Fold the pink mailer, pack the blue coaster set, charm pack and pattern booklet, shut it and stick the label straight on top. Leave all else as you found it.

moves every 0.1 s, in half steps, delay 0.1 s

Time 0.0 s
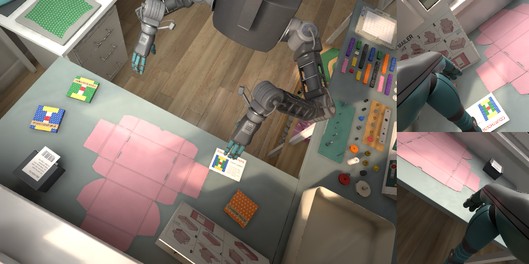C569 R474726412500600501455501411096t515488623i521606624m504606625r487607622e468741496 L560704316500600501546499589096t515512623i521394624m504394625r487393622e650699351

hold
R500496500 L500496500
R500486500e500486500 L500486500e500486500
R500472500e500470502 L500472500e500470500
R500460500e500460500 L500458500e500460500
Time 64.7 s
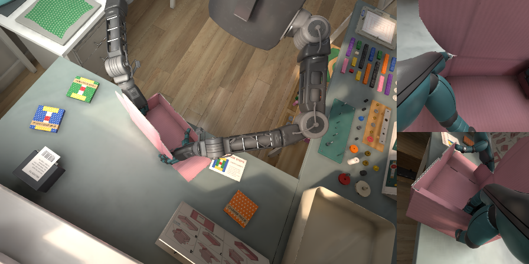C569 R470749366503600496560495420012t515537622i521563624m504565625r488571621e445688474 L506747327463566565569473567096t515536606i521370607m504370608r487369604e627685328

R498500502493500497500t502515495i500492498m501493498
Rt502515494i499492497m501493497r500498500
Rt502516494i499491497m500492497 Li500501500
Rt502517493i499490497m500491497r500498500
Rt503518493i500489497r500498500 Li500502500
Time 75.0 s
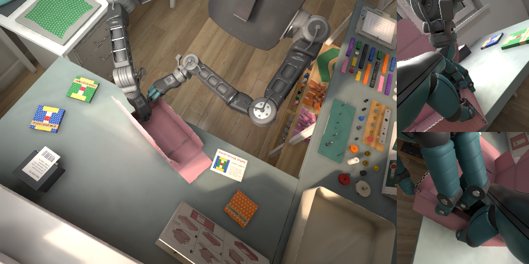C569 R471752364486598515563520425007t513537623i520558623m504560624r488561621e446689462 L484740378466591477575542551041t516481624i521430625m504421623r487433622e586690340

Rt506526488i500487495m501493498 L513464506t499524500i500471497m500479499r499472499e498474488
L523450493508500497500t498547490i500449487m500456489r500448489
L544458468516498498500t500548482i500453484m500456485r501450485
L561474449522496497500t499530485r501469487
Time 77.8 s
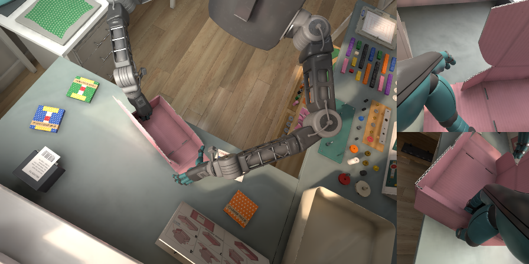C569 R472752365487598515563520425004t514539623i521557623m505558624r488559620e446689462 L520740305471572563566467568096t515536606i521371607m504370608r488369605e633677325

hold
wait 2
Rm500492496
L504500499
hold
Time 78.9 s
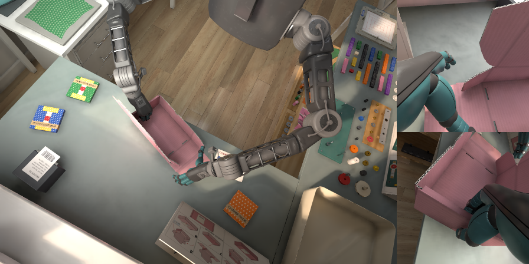C569 R472752365487598515563520425004t514539623i521557623m504558624r488559620e446689462 L520739304471573562565468568096t515536606i521371607m504370608r488369605e633677325

R495506511482500484500 L482506559495478507500
R493504511482502484500t505525488i499486494m500491496 L482506557495478507500
R493504511482502484500 L484508557495478507500
R495504509484500486500 L486510557495478507500
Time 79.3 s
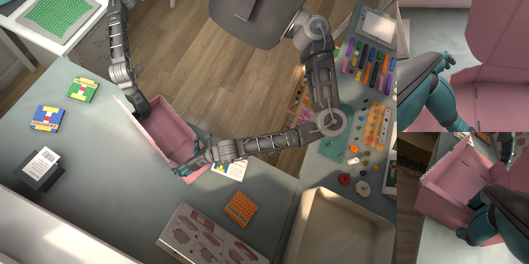C569 R472752365497600503564504423004t514540622i520558624m504559624r488560621e446690469 L516741315459573554555473579096t515536606i521371607m504370608r488369605e636674325

R497504505489500492500t505523489i500484493r500497499 L492508542497478507500
L497504525497480507500
L501502510497488505500
L500500502
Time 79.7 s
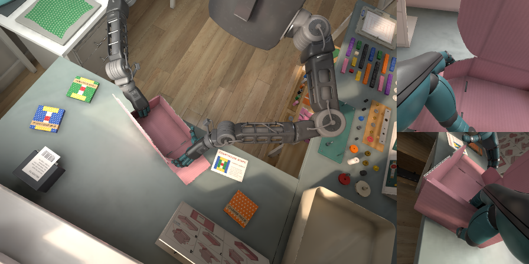C569 R471753366504600494564493423003t514540622i520558624m504559624r488560621e446690473 L514742324448573544543478587096t515536606i521370607m503370608r488369605e638679327

hold
hold
Rt504522490m501490495
hold
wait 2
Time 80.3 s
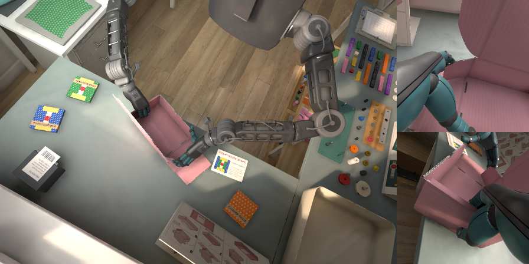C569 R471753366504600494564493423003t514540622i520558624m504559624r488560621e446690473 L514742324446573543542479588096t515536606i521370607m504370608r488369605e639680327

hold
L494504499498500500500
L490510497496500503500
L492514499
L496516499496502503500
L498516500496502503500
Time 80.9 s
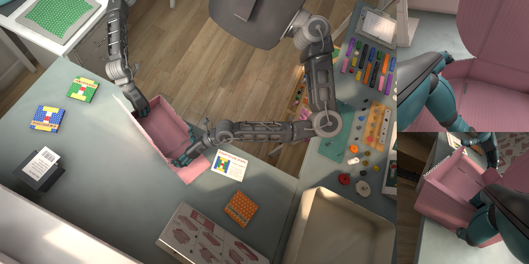C569 R471753366504600494564493423003t514540622i520558624m504559624r488560621e446690473 L512744323446573542542481589096t515536606i521370607m504370608r488369605e638681327

L498516500498502502500i500501501
L495516497498500502500
Rt504521491 L489514495498502500500t496499501
L484510502498512502500t494498501
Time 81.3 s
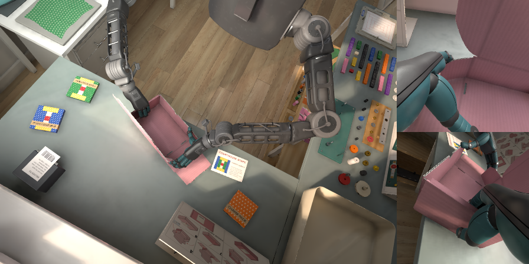C569 R471753366504600494564493423003t514540622i520558624m504559624r488560621e446690473 L512746323445572542544482588096t520537605i521370607m504370608r488369605e637683328

L483504508499522506500t494499501e478478489
L483504510499526506500t494498501
L484504512499528506500t493498502
R498502502 L486504512499528506500t492498502
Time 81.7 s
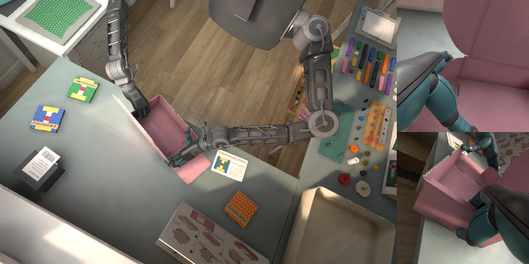C569 R471753366504600494564493423004t514540622i520558624m504559624r488560621e446690473 L508746324449570550555483581096t518537605i521370607m504370608r488369605e632678325

L489506510499526506500e471472492
L493510509500518502500t491498501e486500500
L500518514505508495500t490498501i503502502
L506524517509504491500t489498501i503503503
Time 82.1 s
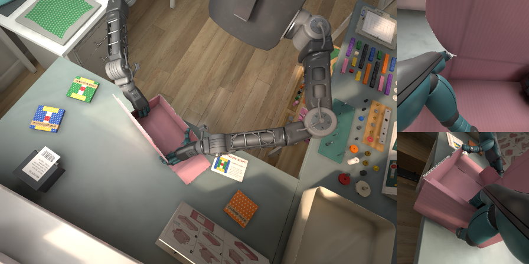C569 R471752366504600494564493423004t515540622i520558624m504559624r488560621e446690473 L506746325456568558568483571096t519537606i519368605m504370608r488369605e626672324

Rt503521491m500489494 L511526519508504489500i502504503
L511524519507504491500t490498501i501505504
L508520517i500505504
Lt489498501i499505504m501501501
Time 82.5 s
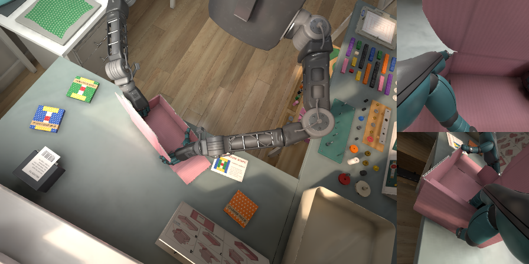C569 R471752366504600494564493423004t514540622i520558624m503558624r488560621e446690474 L506748326461567563566473570096t517536606i523368605m504369607r488369605e625673324

Lm501502501
Li499506504
Lt488497501i498506504
hold
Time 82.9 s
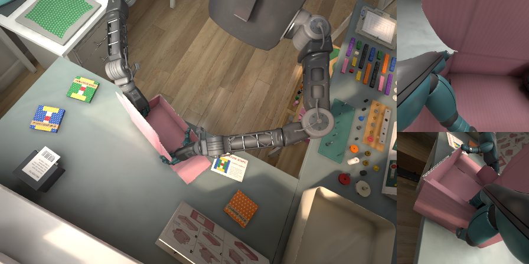C569 R471752366504600494564493424004t514540622i520558624m503558624r488560621e446690474 L507748327461567563566473570096t517537606i523369606m504369607r488369605e625673324

hold
L508502513498506498500t488497501m500502502
L512478510493508493500t487497501m500503502
L519464491491510491500i499505504
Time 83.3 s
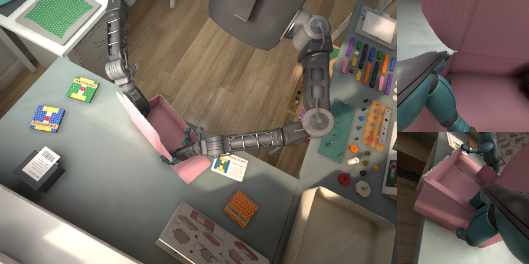C569 R471752366504600494564493424004t514539622i520558624m503558624r488560621e446690473 L507748327462568563566472570096t514536606i521370607m504369608r488369605e625673324

L527464462489510492500t496498500m500501500
L544476441489506492500t507501500i500501501m500499499
L557482433491506491500t510501501i501500500m500500501r500502501
L562482451489506493500t509494508i501511509m500511510r500513510e545478502
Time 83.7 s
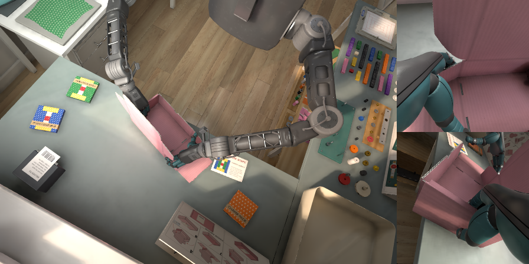C569 R471752366504600494564493423004t514539623i520557624m503558624r488560621e446690473 L513741320470575559567472568096t506534607i520375611m504371609r488369605e629668323

L556476480486504498500t505489510
L549470503482502501500t502489508i500512508m500513509r500512509
L543466518482502501500t500492505i500513508m500513508r500512508
L532464530484504500500t500495502i500512506m500513506r500511507
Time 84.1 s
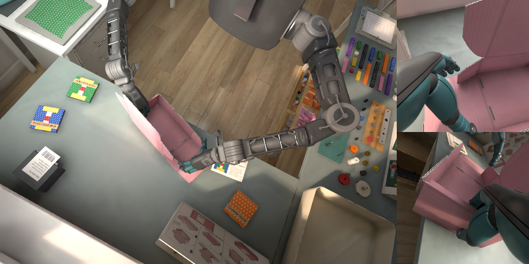C569 R471752366504600494564493423004t514539623i520557624m503558624r488560621e446690473 L526737314474582552569478569096t515525616i521386619m504382619r488382615e640662324

L521466537484504502500t500496502i500511504m500513504r500512505
L510470545484504502500t500496502i500510501m500512501r500513502
L501472548484504500500t500493504i500513501m500513501r500512500
L491474552484504500500t500492504i500512500m500512500r500511500
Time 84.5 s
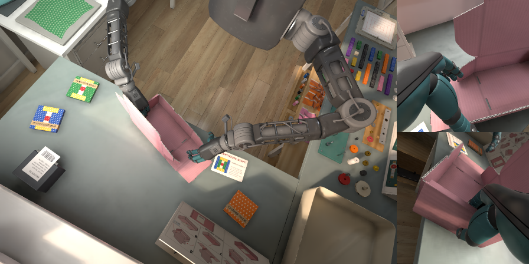C569 R471752366504600494564493423004t514539623i520557623m503558624r488560621e446690473 L531729321474587542571488570096t515518620i521401625m504399625r488398622e648657326

L488478554484502502500t500488504i500512500m500512500r500512500e494496499
L484486555484502502500t500488502i500511500m500512500r500512500e485498496
L480492555482504503500t500491501i500512500m500512500r500512500
L474496556482504503500t500489500i500505500m500511500r500512500
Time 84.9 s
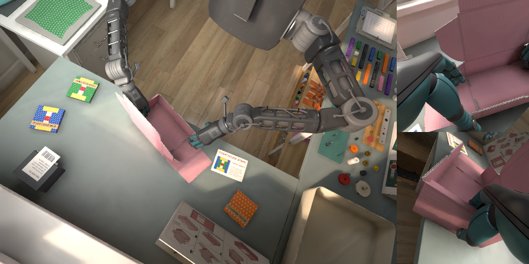C569 R471752366504600494564493423004t514539623i520557623m503558624r488560621e446690473 L529725332474591531572497569075t515506625i521417625m504415625r488414622e647656325

Rt504521492i500484493 L470502557484502502500t500489500i500505500m500505500r500505500
L467506555484502502500t500489500m500503500r500504500
L465508553484504502500t500490500
L463508554484504500500t500489500e434516493
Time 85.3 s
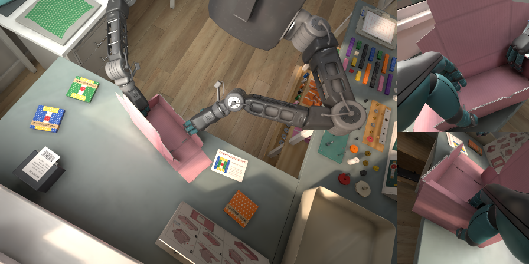C569 R471752366504600494564493423004t514539623i522557624m503558624r488560621e446691473 L522725344473594519574508567053t515492625i521425626m504425625r488423622e639660323

L463510554484502500500t500497500i500503500m500502500e429516496
L461510552482502503500t501487498i500508498m500505499e429518498
L461510552482504503500t500495499i500502499m500501499e428522502
L461508550484504502500t500498500i500497500m500498500e426518506
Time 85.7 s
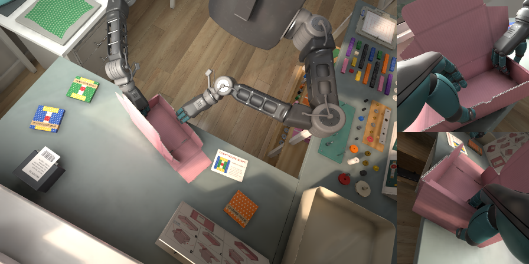C569 R471752366504600494564493423004t514539623i522557624m503558624r488560621e446690473 L514727355472596508575517564039t515483624i521429625m504428625r488425622e624664322

L459510550484502502500e423520511
L457510551482502503500i500497501e419518515
L454510549482504503500e420514519
L454510545484504500500
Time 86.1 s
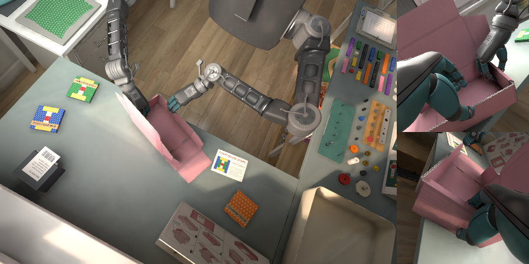C569 R471752366504600494564493423004t514539623i522557624m503558624r488560621e446690473 L505729365471596496576526559039t515480624i521426625m504426625r488425622e607668325

L452512545484502500500
L450514545484502502500
L452516543482504503500e428514536
L466512531486502502500e446506530
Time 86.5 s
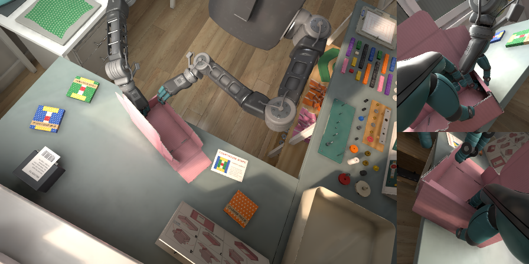C569 R471752366504600494564493423004t514539623i522557624m503558624r488560621e446690473 L494731375469594485577534554040t515480624i521426626m504426625r488425622e591673331

L484504514
L498502502
hold
hold
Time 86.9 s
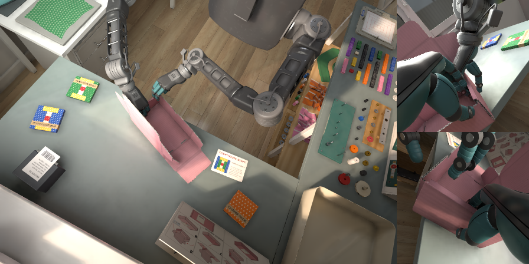C569 R471752366504600494564493423004t514539623i522557624m503558624r488559621e446690473 L489733379469593479577538551040t515480624i521426626m504426625r488425622e584673335

L498510498
L493526497
L491528493
L488518490
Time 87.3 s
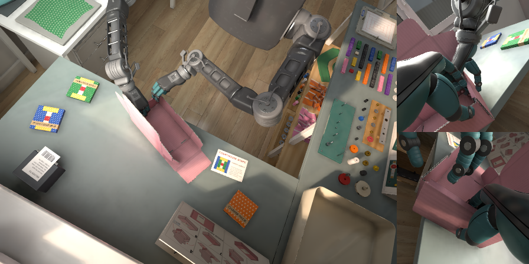C569 R471752366504600494564493423004t514539623i522557624m503558624r488559621e446690473 L489735378468593479577538551040t515480624i521426626m504426625r488425622e583675336

L486506488
L486502488
R504506499507500505500 L490508489
R506510497518502514500 L495516493500500500500e496500503
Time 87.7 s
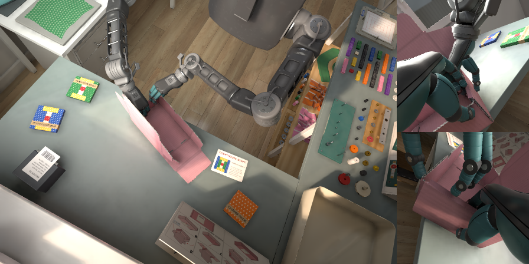C569 R471752366504600494564493423004t514539623i522557624m503558624r488559621e446690473 L486738376469593480578537551043t515483625i521426626m504426625r488425622e583676336

R507514495525502519500 L497522496t500496500
R507520495527502520500 L499528496t500494500
R506520499521502517500t503523490i498485493r500499500 L501530496
Rt503525489i498487494 L501528496r500505500
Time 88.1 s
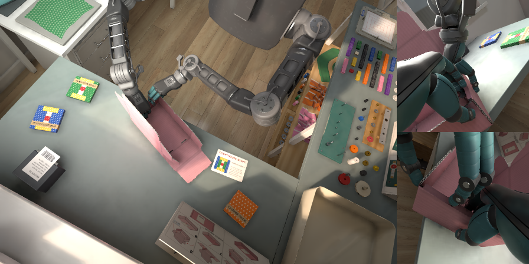C569 R471753366492599510562513423004t514537624i522555623m503556622r488558620e446689465 L485739376467592479577539550043t515484625i520426625m504426625r488425622e583676337

R501514504504500501500t504527488m501493496r500499500 Lt500493499i501503500m500501500r500506500
Lt500492499m500502500
L501526496
hold
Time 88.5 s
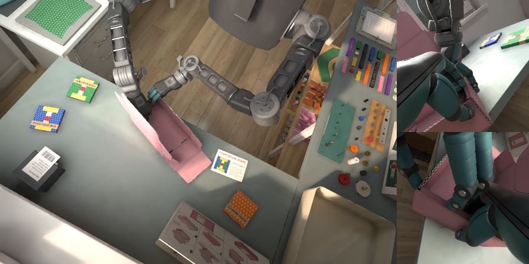C569 R471753365488598514562518423004t514536624i521554622m504555622r488557620e446689463 L485740376466592479577540550040t515481625i520426624m504427625r488430622e583677337

Ri499489494m501494497 Lt501495499
L506510501t501496499i501502501m500499500r500499500
L511486507t500499500i501500501m500497500r500495500
R501510504495500497500 L517468506t500504500i501498500m500495500r500492500e507476489
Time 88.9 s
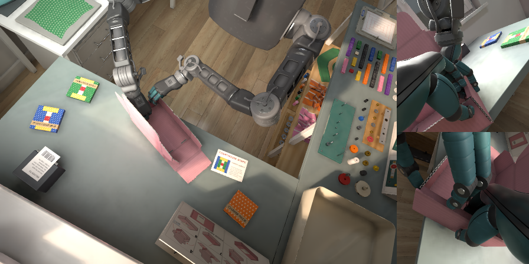C569 R471753365488598514562518423004t514536624i521554622m504556622r488557620e446689463 L486739376467592479577539550038t515479624i521425625m504427625r488430622e583677337

R499504506489500492500 L525460494t500506500i500496500r500493500
R499498506484500486500 L532466485
R499494504484498484500 L534472483t500498500i500501500m500501500r500501500
R496482503486496488500t504525489m500493497r500497499 L531474475506498499500t500494500i500505500m500505500r500505500
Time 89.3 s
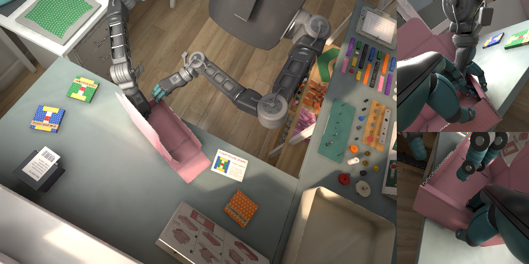C569 R471753366495600506563507423004t514537623i521556622m504557622r488558620e446690467 L492732375468593480578538551046t515484624i521422625m504423625r488423622e587673333

R490468499493492495500 L531480459514494500500e553480472
R483470494498486500500 L529486451518488501500t500496500i500504500m500505500r500505500
R473484492500478500500 L524488456518480501500t499500500i500501500m500501500
R471496494500474500500t503523490i499484493m501492496r501497499 L519490465520474501500t500493499i500504500m500502500
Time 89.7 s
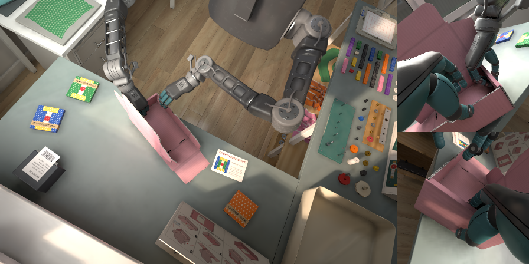C569 R469748365499600501569502428004t515538623i521557623m504557623r488557620e445688469 L498728366469594487574532559034t515478624i521428625m504428625r488429622e597669328

R469500492500472500500 L520492467521472503500t500498500i500503500m500502500
R470500490500472500500 L526494468519474505500t501490498i500506499m500504499e531508494
R474500490500472500500 L533498473519474507500t500501500i500501500m499500500e535508493
R474500490500474500500 L537500479519472507500t501491498i500505499m500502499
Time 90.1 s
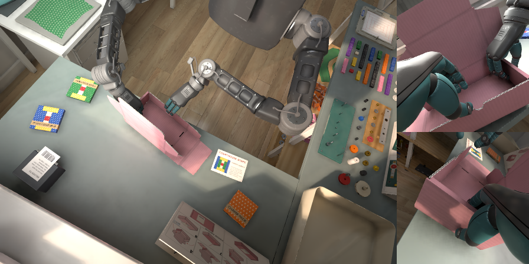C569 R462748364499600501583501444004t515538623i522557623m505557623r488557620e446689463 L503726360468595495559524577024t516471623i521433625m504431625r488430622e604671326

R475500491500474500500 L538502482520472509500t499505502i500498501m500499501
R476498489500472500500 L543504488518472510500
R478500489500472500500 L545504492516472512500
R478500489500474500500 L548508495516472512500t500502500e540520500
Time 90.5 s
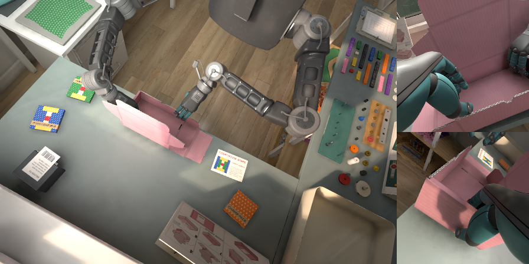C569 R457748361499600500593501462004t515538623i522557623m505557623r488557620e447689455 L512726357461592501539515591029t515474625i521431626m504430625r488430622e613675325

R480502489500474502500 L552510497516470514500e541520502
R484508488500476502500 L555510492516474514500e555518502
R489520492500482500500 L562514483516482514500e579508503
R495528497 L566514468514488514500
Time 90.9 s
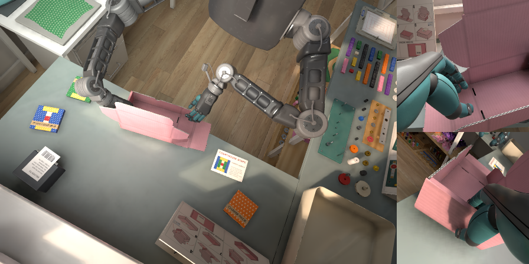C569 R453749359499600500598501480004t515538623i522557623m505557623r488557620e450688446 L523728355452587504519507598030t515475624i521431626m504430626r488430622e623680326

R500530498 L570516456512494514500
R500522500500500502500 L553514464510498511500
L524506482505498505500
Rt501523490m500494497r500497499
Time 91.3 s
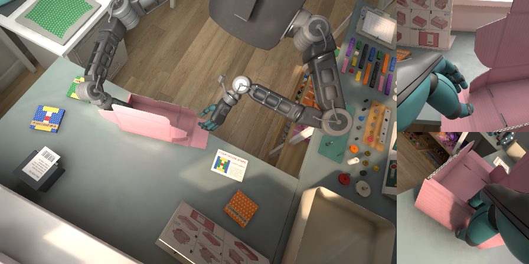C569 R452753359498600500598502482004t515538623i522557623m505557623r488557620e451689443 L535731348444582508514500599030t515475624i521431626m504430626r488430622e646678328

R500506502500500500500
R500506502
R500504500500498500500
R500502500500492500500
R500500500500488500500
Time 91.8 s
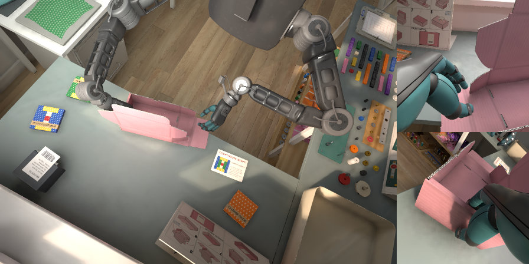C569 R452753359498600500599502483004t515538623i522557623m505557623r488556620e451689443 L535731348443582508514500599030t515475624i521431626m504430626r488430622e646678328

R500500500500488500500
R500500502500490500500 L493516481
R500500502t501522491m500494498 L483538450e498500500
Rt500511496i499492497m500497499r500499500 L476554431e494502499
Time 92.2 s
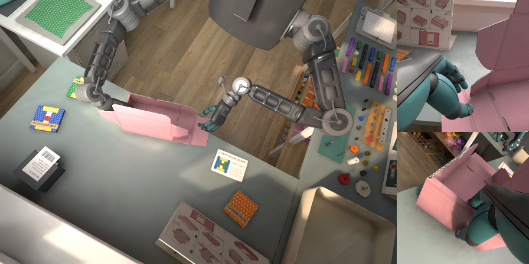C569 R452753359498600500600501491004t516538623i522557623m505556623r488555620e452689441 L534732346443582508514500599030t515475624i521431626m504430626r488430622e646679329

Rt500499500i500501500m500501500r500501500 L473556425e490508499
R500500500t500498500i500503500m500503500r500503500 L479548438e488508500
R500498500t500496500i500504500m500504500r500505500 L486532456
R500492500t500489500i500510501m500509501r500510501 L490518475
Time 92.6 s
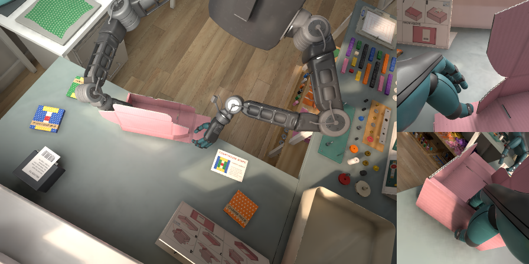C569 R452753359498600500600502492008t516536624i522559623m505558623r488557620e452689440 L529743332444582508514500599030t515475624i521431626m504430626r488430622e644680328

R500482500t500489500i500512501m500509501r500510501
R500468500500508500500t500492501i499506502m500506502r500508501
R502454500500522500500i499501501m499503501
R504446501500530500500r499502500
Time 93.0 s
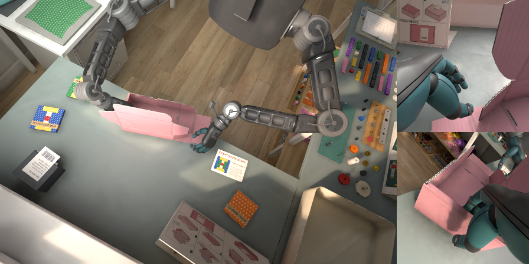C569 R452749359498600500599502489029t515525624i522570625m505568624r488568621e451687442 L528745328443582508514500599030t515475624i521431626m504430626r488430622e643680328

R506442501500534500500
R520454497500534498500m500501500
R539470492500534498500
R553484490500532498500
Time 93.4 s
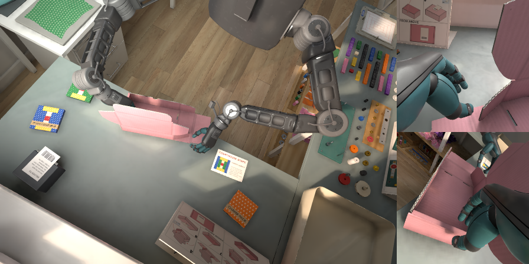C569 R454738358498600500594502466030t515524625i521569625m504569625r487570621e447685450 L528745328443582508514500599030t515475624i521431626m504430626r488430622e643680328

R557492490500532498500
R555504490500534500500
R553514490500534500500
R547526491500534498500
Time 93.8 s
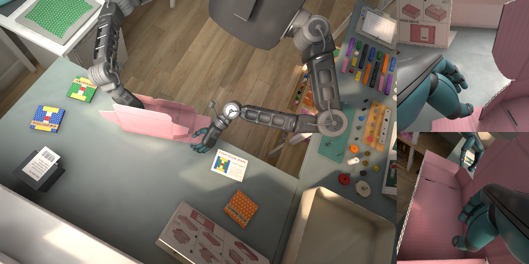C569 R466736356498600501582502443030t515524625i521569625m504569625r487570621e446686456 L528745328443582508514500599030t515475624i521431626m504430626r488430622e643680328

R539538492500532498500
R529548494500532498500
R520554495500534500500
R512558496500534500500
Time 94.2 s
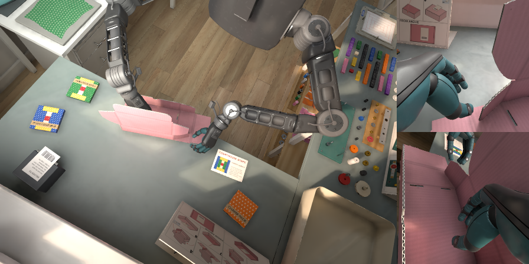C569 R475743354499600501566501425030t515524625i521569625m504569625r487570621e447689459 L528745328443582508514500599030t515475624i521431626m504430626r488430622e643680328

R506556497498532500500
R504550499500524500500
R502538500
R498528500500502500500t500501500
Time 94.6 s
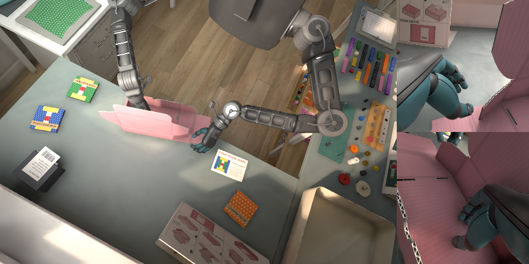C569 R477755354500600501547501412030t515524625i521568625m504569625r487570621e449693461 L528745328443582508514500599030t515475624i521431626m504430626r488430622e643680328

R499528504i500502501
Rt498503500
R501528506t499505499i499500500
Rt499509499i500498500m500498500
Rt499511498i500496499
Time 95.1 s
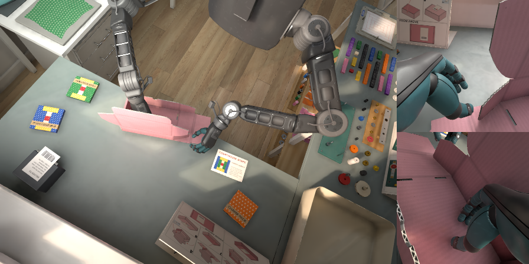C569 R477755353500600501546501411031t516522624i521567625m504569625r488569621e449693461 L528746328443582508514500599030t515475624i521431626m504430626r488430622e643680328

Rt500513497m500497499
Rt499512498
Rt499511499i500497500 L504500499
Rt499506499
Rt499505500i499499500m500501501 L504500501
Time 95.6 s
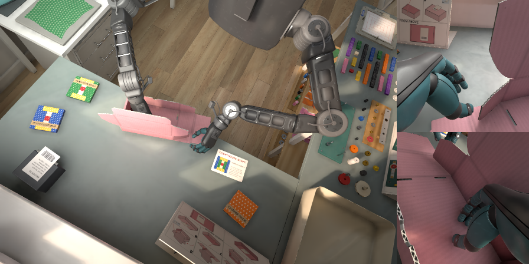C569 R477755353500600501546501411025t516527623i521566624m504566624r488569621e449694461 L528745328443582508514500599030t515475624i521431626m504430626r488430622e644680328

Rt499503500i499500500
Rt499502500i500501500m500502501
Rt499501500
Rt499500500i500502500 L501500504
Rt499499501i500502501 L496502517
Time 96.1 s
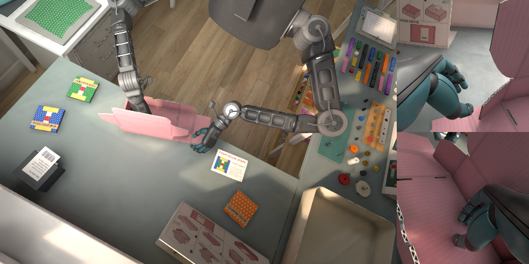C569 R477755353500600501546501411025t516527624i521566624m504567625r487569621e449694461 L528745328443582508514500599030t515475624i521431626m504430626r488430622e644680328

L490504526
Rt499501500i500501500 L474506518
Ri500501500 L465504511
Rt499500500 L474500530e463510497
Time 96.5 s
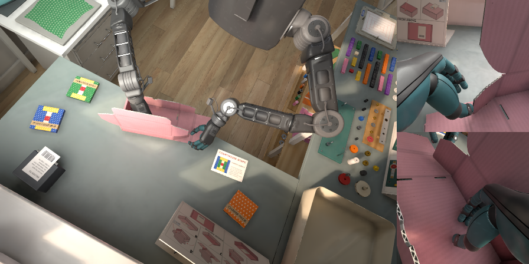C569 R477755353500600501546501411025t516527624i521566624m504567625r487569621e449694461 L525746332443582508514500599030t515475624i521431626m504430626r488430622e640683328

L487498552e469510498
Rt499503500i500500501 L488498560e468516503
Rm500501500 L480500557e460520504
Rt499504500 L467500549e450520505
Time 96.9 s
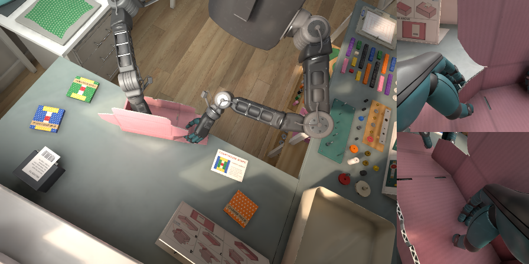C569 R477755353500600501546501411025t516527623i521566624m504567625r487569621e449694461 L520746341443582508514500599030t515476624i521430626m504430626r488430622e633685328

Rt499503500 L459500536500500500500e444520506
Rt499502500 L452500521496500501500i500502499e444514506
Rt499501500i500501500 L451500509492502501500e446508506
Ri500502500 L453500497492502501500
